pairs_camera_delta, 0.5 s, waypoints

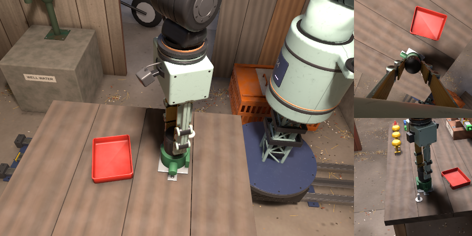R -3 43 675, -5 69 72, -30 -70 65, 56. Camera 620, 5 -69 -73

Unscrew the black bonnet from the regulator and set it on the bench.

position x=+0 y=+0 z=+0 rotation rx=+0.7 ry=-9.1 rz=-9.6 grip=-13
